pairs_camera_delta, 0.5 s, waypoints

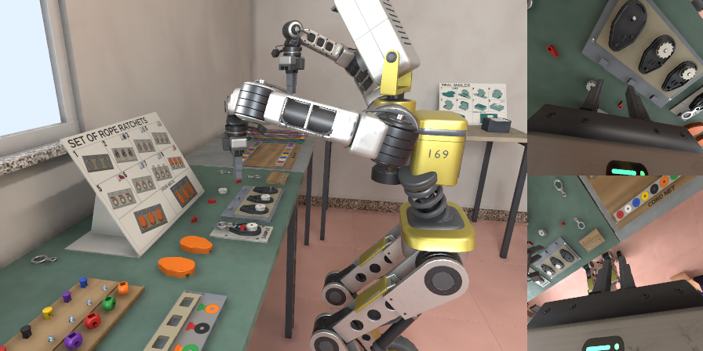R 103 -317 1327, 0 95 31, 54 -26 80, 15. L -82 -9 1130, 0 95 31, 20 30 -93, 40. Base. Camera 425, 0 -95 -31

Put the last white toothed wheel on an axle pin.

R: position x=+0 y=+0 z=+0 | L: position x=-55 y=+25 z=+50 rotation rx=+0.2 ry=-5.5 rz=-1.4 | base forward=+0 left=+0 turn_left=+0.0
